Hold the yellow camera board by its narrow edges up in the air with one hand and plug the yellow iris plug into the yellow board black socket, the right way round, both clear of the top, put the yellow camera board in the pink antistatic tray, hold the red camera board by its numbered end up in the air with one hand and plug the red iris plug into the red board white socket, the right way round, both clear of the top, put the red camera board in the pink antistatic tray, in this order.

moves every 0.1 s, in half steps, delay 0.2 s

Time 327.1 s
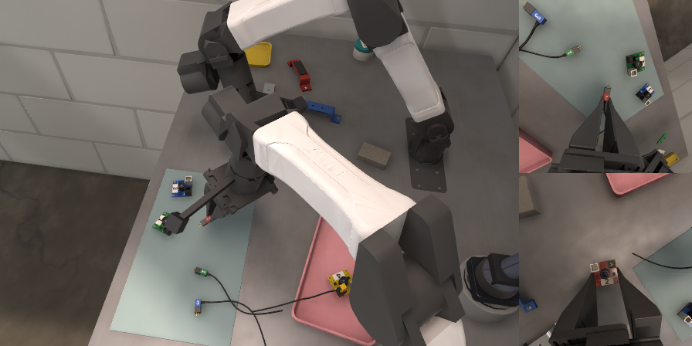C553 R509653373521593469455481413037 L483645340485597519438475575008

R364414317430480575500 L563342518572466456500
R373416321430476568500 L536416515552476466500
R389416333435474564500 L516482512532484475500
R415430359445476549500 L507522508517492481500
R443452392458480535500 L505540502507498487500
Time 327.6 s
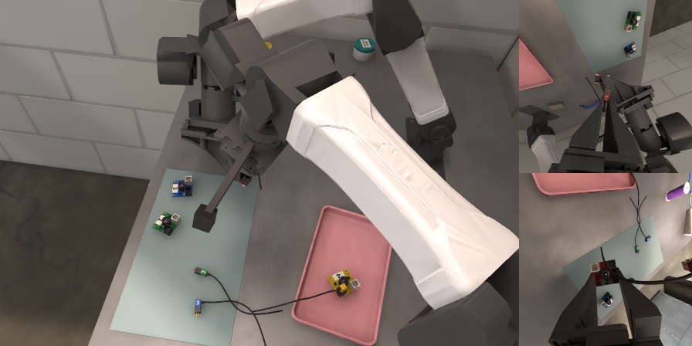C553 R493641350493584445476446420037 L493619342496586551422465551008

R465474428470486521500 L503526501
R476486456 L499504503506500499500
hold
hold
hold
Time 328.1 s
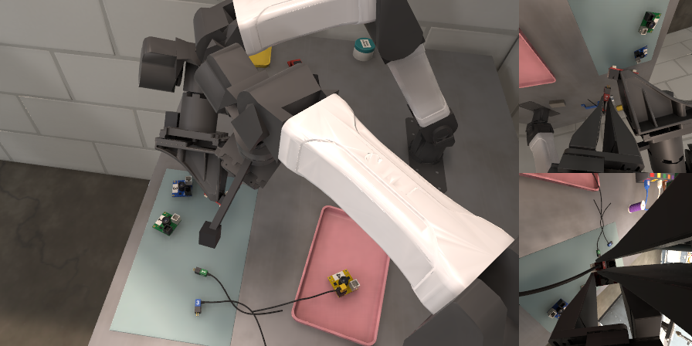C553 R485634335486570430495429430037 L494627341502586551418472550008

L497478502
hold
hold
hold
hold
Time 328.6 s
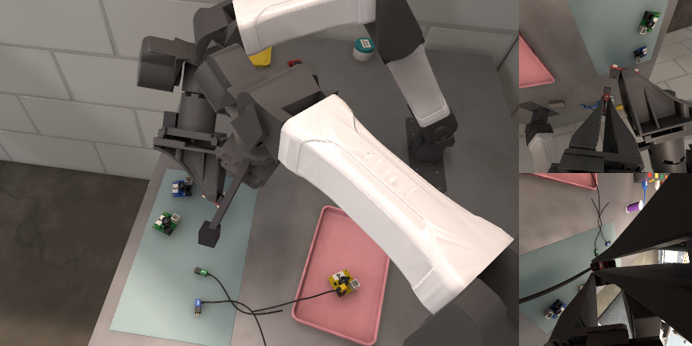C553 R485633335485569429495428431037 L494627342501585552418471550008

hold
hold
hold
hold
hold
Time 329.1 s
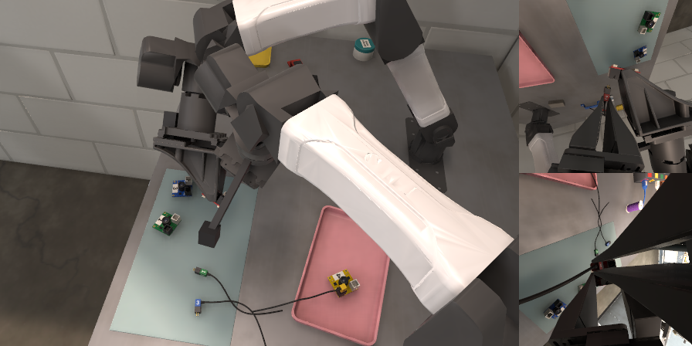C553 R485633335485569429495428431037 L494627342501585552418471550008

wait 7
R492492482492496502500 L495478498507496501500
R493484474489494504500 L493478495507494501500
R492480470487492505500 L490478494
R493478467486492503500 L489478492506492499500
hold
hold
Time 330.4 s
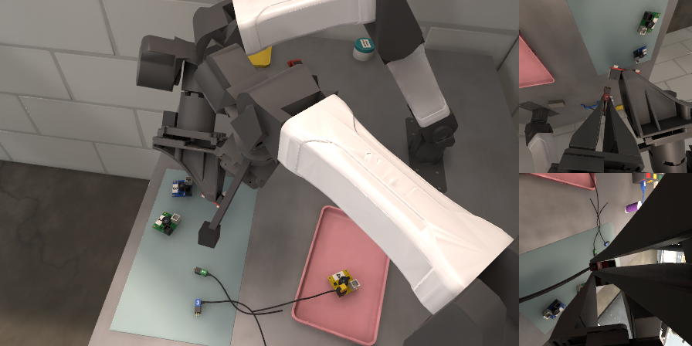C553 R484632334485568428496427432037 L493627341501585552418471549008

L495478498507496501500
hold
hold
hold
hold
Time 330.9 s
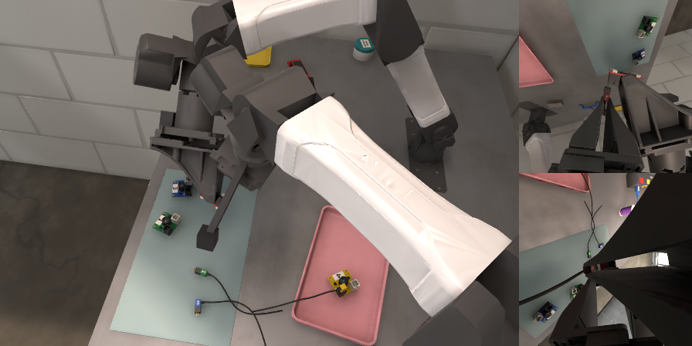C553 R484630332486566426499425434037 L493627341501585552417472548008

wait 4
R495498487 L493484495505498502500
R497498486493496499500 L489490488505500502500
R496496484 L484492484504500503500
R497496486 L483496482503500501500
R499494487492496498500 L482500476499498503500
R505492488493498495500 L483502473496498505500
R506492490 L488502475495498503500
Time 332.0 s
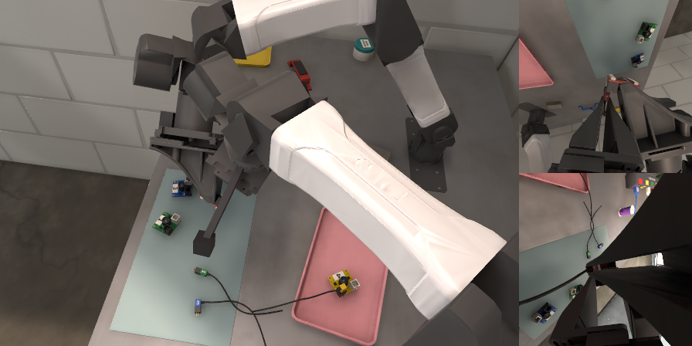C553 R484630332486565425499424434037 L491628339501586551416472547008

hold
hold
hold
hold
hold
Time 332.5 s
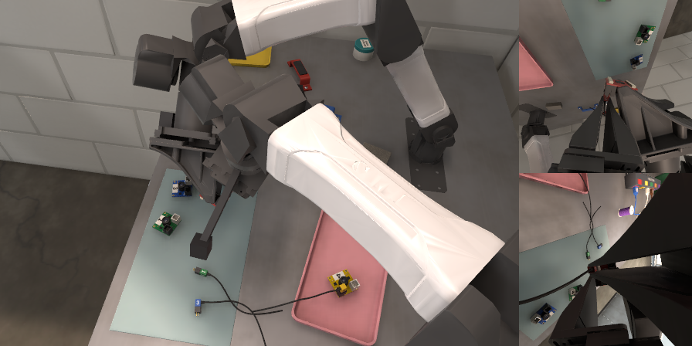C553 R484630331486565425499424435037 L490629338500586551416472547008

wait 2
R524478503491502480500 L474524441476490506500
R543464512488508466500 L459544409460484511500
R552462515487510457500 L446544399456480515500
R560458510485510453500 L436540396456476520500
R566440504481500465500 L422540383456474520500
R575424500478488478500 L408546371455472518500
R579426498481484483500 L406562367450472516500
R583438497488484482500 L407582364444474515500
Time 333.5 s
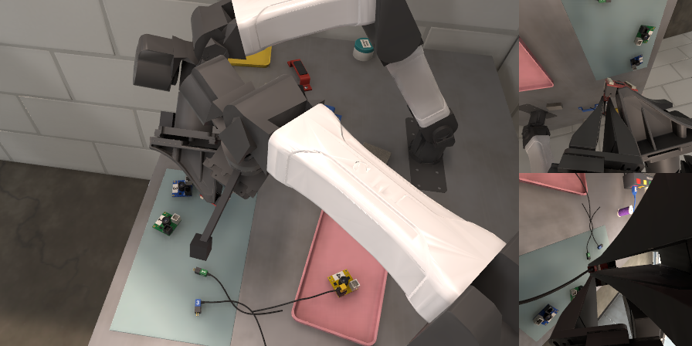C553 R485629332487565425495424435037 L490629337499587550417472547008

R591456500496486472500 L411596360435476515500
R598472500504490461500 L413604359428478519500
R598468503500498450500 L402580360434472525500
R593456508489506440500 L388550363442466532500
R588430511477506442500 L375526361453460535500
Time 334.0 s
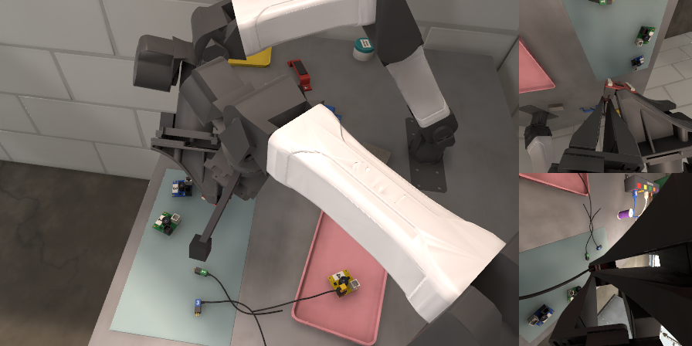C553 R486630331488565425501424435037 L490630337500588548417473549008

R586410507468504447500 L365518360458458535500
R595420502475500447500 L371546354447462532500
R598440499485496453500 L387574359439468527500
R566466495492496470500 L422552408460478518500
R534484495497498486500 L453522460483486510500
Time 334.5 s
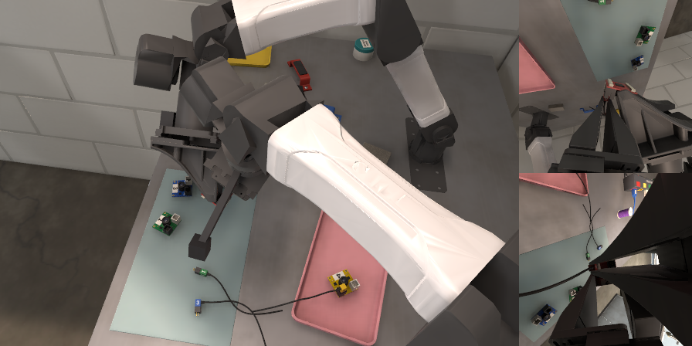C553 R485629332488564424497423436037 L489630337499587549417472549008

R525488495497498490500 L459512472488488507500
R523488496 L459512472
L458512470489488509500
R524486498
hold
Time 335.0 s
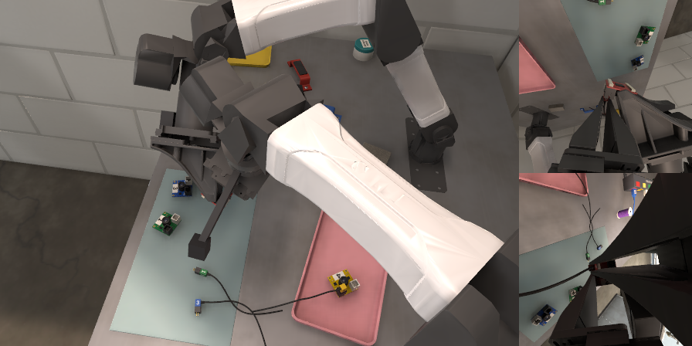C553 R485629332487564424498423436037 L490629337501587549417473549008

R527488499498498488500 L456518465487488510500
R538494502498502476500 L457532455476494511500
R553496505498504460500 L450546439464498518500
R584472504490504441500 L404540405456486531500
R615446501484504426500 L357534374450472546500
R626434496484496434500 L338550356444466547500
R630428492483488445500 L329564348440466545500
R627420494477488446500 L323540349449460549500
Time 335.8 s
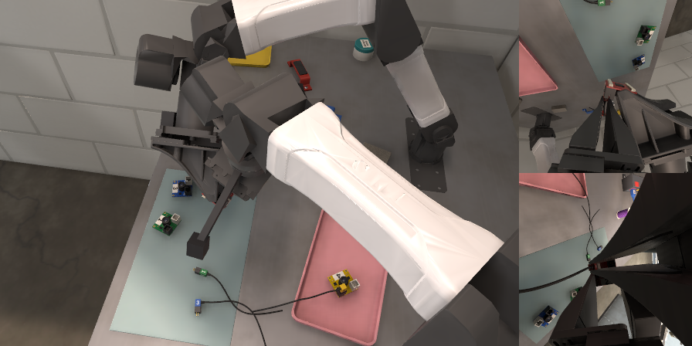C553 R486629332488564424494423436037 L490630337501588548420472552008

R620414498471490443500 L317512355458456553500
R617414501468494438500 L320506357460456552500
R621416499469496432500 L325512357457458551500
R630426495476496428500 L333538355447460550500
R629442490486494430500 L349562360442464544500
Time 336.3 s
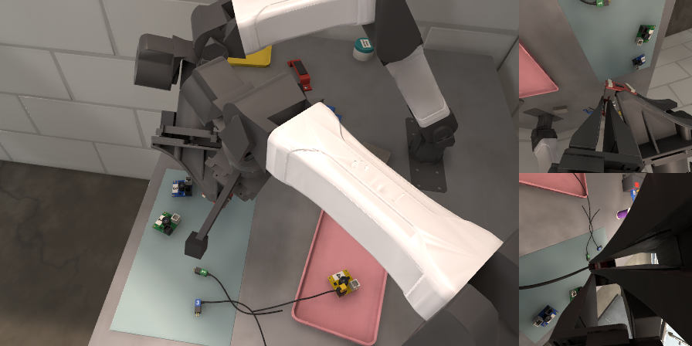C553 R486628332488563423496422437037 L489629336500588548420471553008

R586468491495494455500 L398544410461474529500
R543488495498496480500 L445520459484482513500
R531490499499498487500 L457514471490484510500
R529490498 L457512471490484510500
L454512471490484510500
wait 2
R512494498500498496500 L478500494498494505500
R495500498502500503500 L503488519507504501500
R485506497502500508500 L519476535515508498500
R479508496502500512500 L528468546520512496500
R478510494 L528466546520512496500
R479508496 L521468538
R489504497501500506500 L510480522512506500500
R497498499501500502500 L497490506505500502500
R499498498 L495492503503500501500
hold
R499498498
hold
L498492505503500501512
L497494504
L500494500501500502500
R501498497500500500500 L503482489500502500500
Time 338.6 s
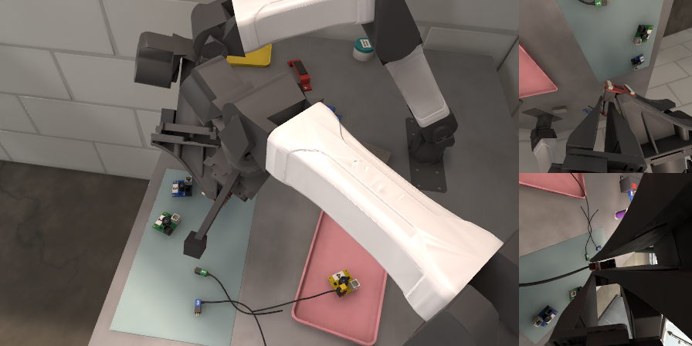C553 R485629332488562423497422437037 L491629337502587548420472554019

L505470477496502497500
L483458466496498505500
R506500499502500499500 L453450457495492512500
R530506501511500487500 L404466441495482523500
R564516504522502474500 L356494422490472531500
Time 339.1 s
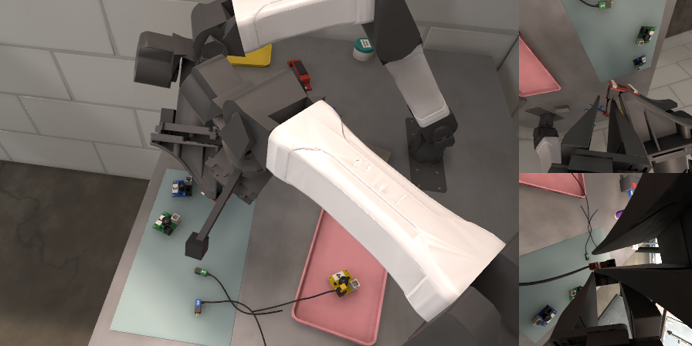C553 R485629332488562423497422437037 L491626336502588548420473554020

R614530503539498455500 L321518405487462535500
R668544498552494437500 L286526394487456542500
R719552500566488420500 L270528383484452545500
R768550500573482405500 L258520380483450553500
R813546500578476393500 L254504387
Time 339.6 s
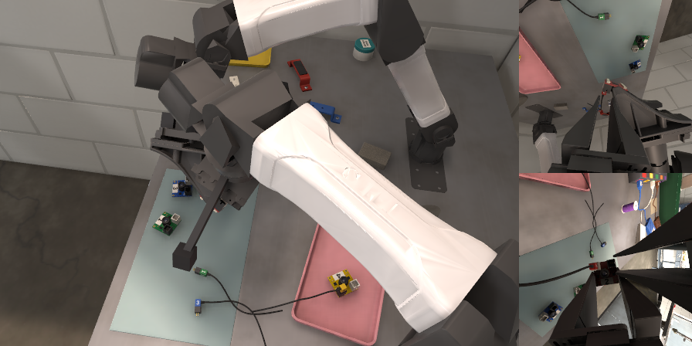C553 R486633331485572432492431428037 L487628331506588547416479551018

R851542502584472383500 L246486396
R884540509590464374500
R848530501589458396500 L287466442
R728542515575466438500
R644562528562476463500
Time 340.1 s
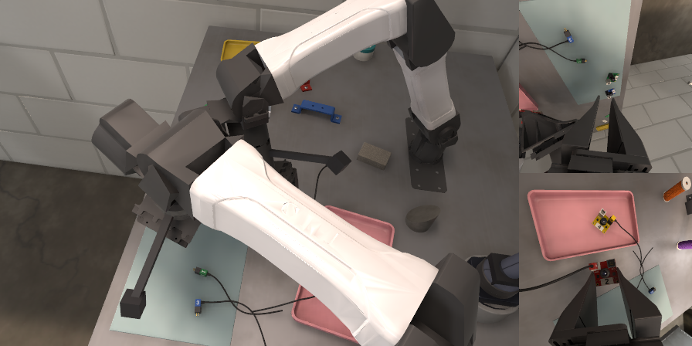C553 R530645326534588467482472406037 L459629314479589540413464534020

R589568528546484477500
R555564525534490483500
R531552519
hold
hold
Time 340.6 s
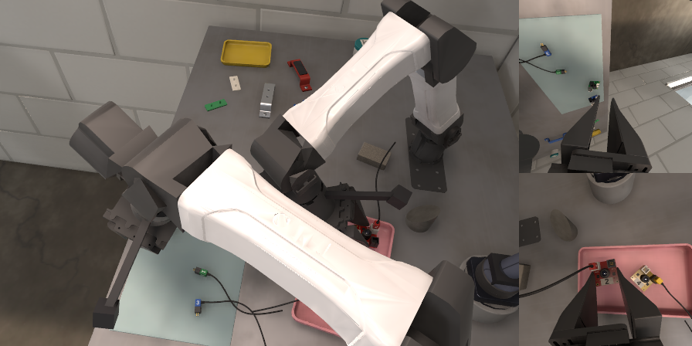C553 R549652329551586494490499400037 L458628316474589539415460534020

hold
hold
hold
R502516503
R497526499503500501500
R495540498502500503500
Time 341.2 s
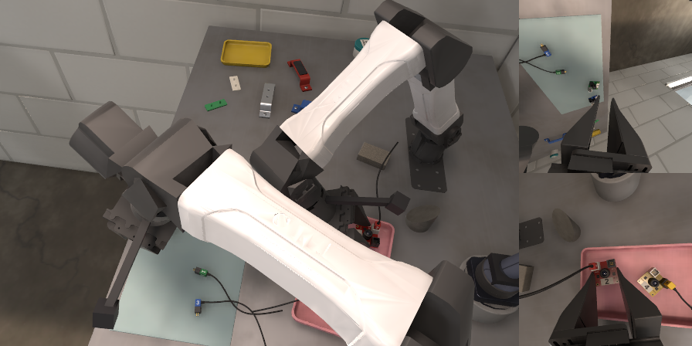C553 R550654330552585496490501400037 L458628316474589539415460534020

R497556499
R502566503504500500500
R506566506
R507556508507500496500
R504542507
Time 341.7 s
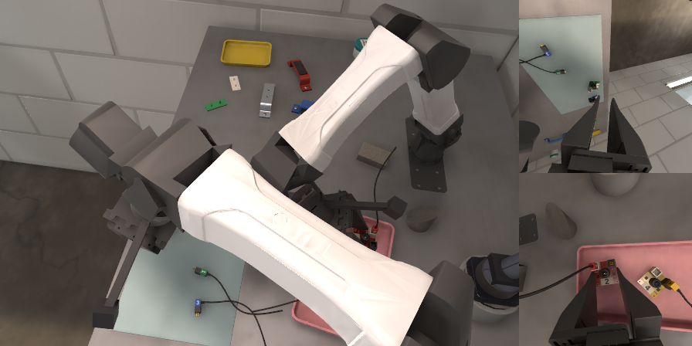C553 R550659330551586496490501400037 L458628316474589539415460534020

hold
hold
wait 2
R501506502503500501514
R498494501500500500500
R494474506
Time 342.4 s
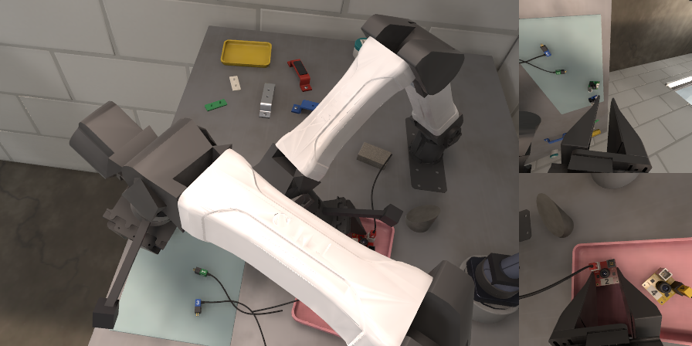C553 R550662330552585497490502400037 L458628316474589539415460534020

R488450511
R474420503497504504500
R458386494490512510500
R444348485477522524500
R441314485464530538500
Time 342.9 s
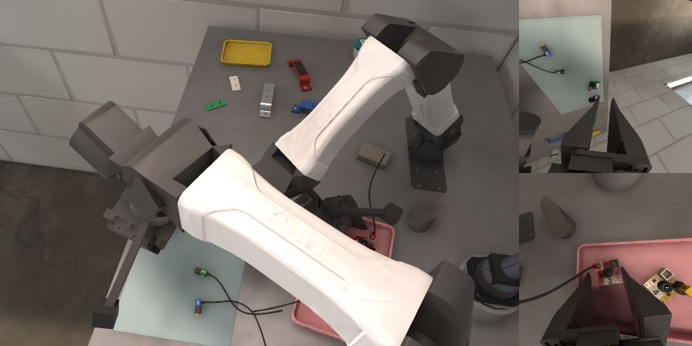C553 R549659331553585497490502401051 L458628316474589539415460534020

R448290488455534548500
R459282493451536552500
R471306498455530548500
R484346500466524537500
R494400501476516523500
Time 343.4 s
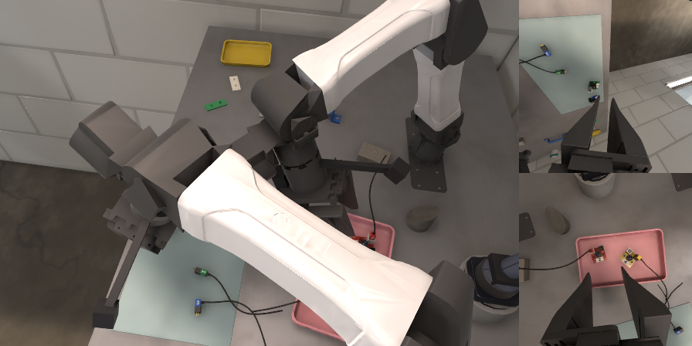C553 R539635329532592477480483404051 L458628316474589539415460534020

R499444498
hold
hold
hold
hold
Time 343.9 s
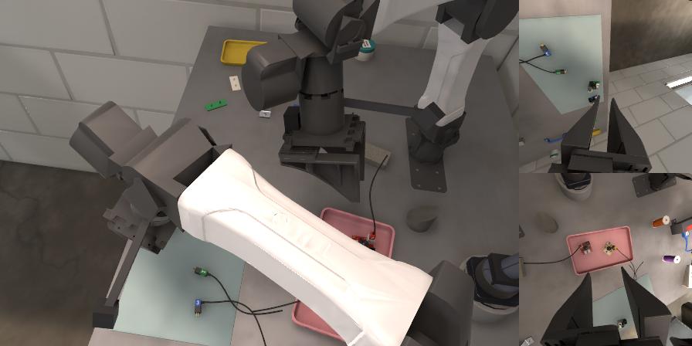C553 R536618329514592462476466409051 L458628316474589539415460534020

hold
hold
hold
hold
hold
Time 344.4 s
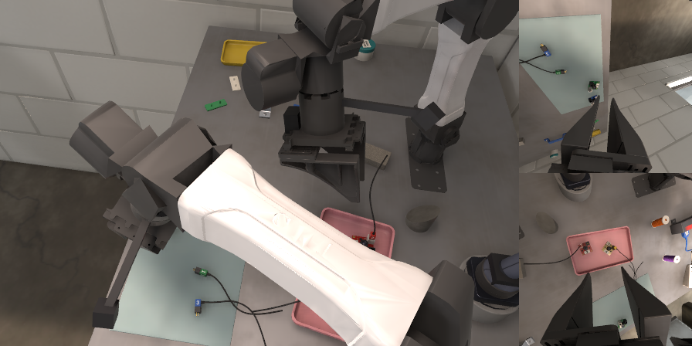C553 R536618329514591462475466409051 L458628316474589539415460534020

hold
hold
hold
hold
hold
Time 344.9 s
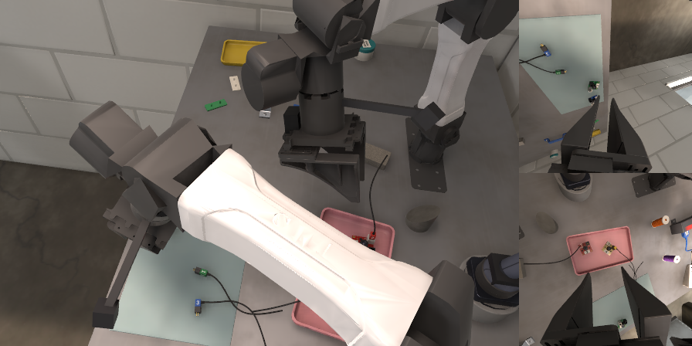C553 R536618329514591462475466409051 L458628316474589539415460534020

done
